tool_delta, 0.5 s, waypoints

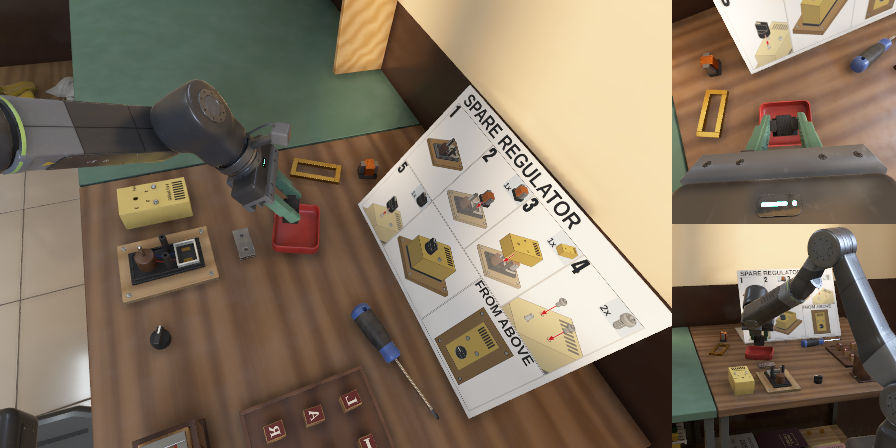R -8 541 423, 61 79 1, 2 0 -100, 37. Camera 1363, 10 81 58, 99 -12 0

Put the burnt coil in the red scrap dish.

R481499543500500500463
